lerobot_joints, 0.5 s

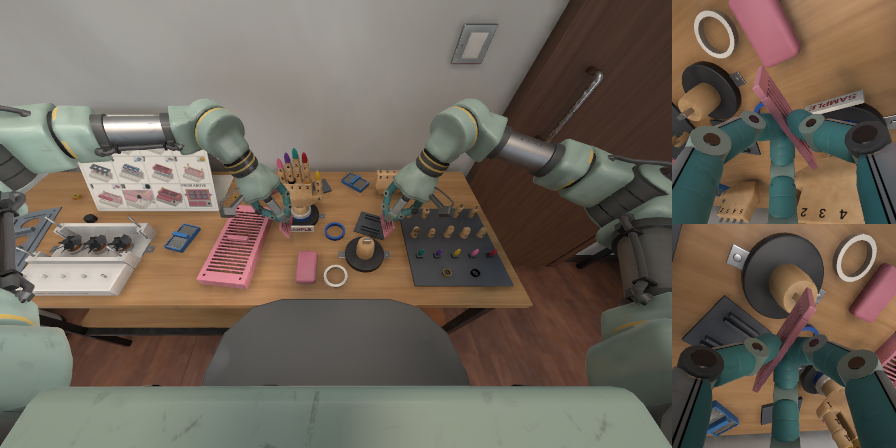R joints 81 44 -78 109 -112 97 125, 462 -136 161, -6 34 -94, 2 94 34, 1, tips 0 -11 147, 6 5 146, -6 5 146. L joints 101 43 -106 109 -93 74 130, 460 131 161, -6 -34 -94, -1 94 -34, 1, tips 0 11 147, 5 -5 146, -6 -5 145. Torso joints 344. Base. Head 0 52. Camera 102 0 591, 61 0 -79, 0 -100 0
{"right_j1.pos": 81.5, "right_j2.pos": 44.2, "right_j3.pos": -78.3, "right_j4.pos": 108.7, "right_j5.pos": -111.9, "right_j6.pos": 96.9, "right_j7.pos": 124.8, "right_grip.pos": 1, "right_thumb_x.pos": 0.0, "right_thumb_y.pos": -10.7, "right_thumb_z.pos": 146.8, "right_index_x.pos": 5.7, "right_index_y.pos": 5.0, "right_index_z.pos": 146.0, "right_middle_x.pos": -5.9, "right_middle_y.pos": 5.1, "right_middle_z.pos": 145.6, "left_j1.pos": 101.2, "left_j2.pos": 43.0, "left_j3.pos": -106.5, "left_j4.pos": 109.1, "left_j5.pos": -93.1, "left_j6.pos": 74.1, "left_j7.pos": 129.8, "left_grip.pos": 1, "left_thumb_x.pos": 0.0, "left_thumb_y.pos": 10.8, "left_thumb_z.pos": 146.5, "left_index_x.pos": 5.4, "left_index_y.pos": -5.0, "left_index_z.pos": 146.1, "left_middle_x.pos": -6.2, "left_middle_y.pos": -5.0, "left_middle_z.pos": 145.2, "t1.pos": 343.8, "forward.pos": 0.0, "left.pos": 0.0, "turn_left.pos": 0.0, "pan.pos": 0.0, "tilt.pos": 51.9}

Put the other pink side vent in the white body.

{"right_j1.pos": 81.5, "right_j2.pos": 43.9, "right_j3.pos": -78.3, "right_j4.pos": 108.7, "right_j5.pos": -112.0, "right_j6.pos": 97.0, "right_j7.pos": 125.0, "right_grip.pos": 0, "right_thumb_x.pos": 0.0, "right_thumb_y.pos": 3.3, "right_thumb_z.pos": 139.1, "right_index_x.pos": -9.1, "right_index_y.pos": -5.5, "right_index_z.pos": 135.1, "right_middle_x.pos": 8.0, "right_middle_y.pos": -4.3, "right_middle_z.pos": 136.4, "left_j1.pos": 101.2, "left_j2.pos": 43.3, "left_j3.pos": -106.4, "left_j4.pos": 109.0, "left_j5.pos": -93.0, "left_j6.pos": 74.2, "left_j7.pos": 129.4, "left_grip.pos": 0, "left_thumb_x.pos": 0.0, "left_thumb_y.pos": -2.2, "left_thumb_z.pos": 139.5, "left_index_x.pos": -9.3, "left_index_y.pos": 5.2, "left_index_z.pos": 135.2, "left_middle_x.pos": 6.8, "left_middle_y.pos": 4.1, "left_middle_z.pos": 136.2, "t1.pos": 343.8, "forward.pos": 0.0, "left.pos": 39.6, "turn_left.pos": 0.0, "pan.pos": -0.1, "tilt.pos": 51.9}
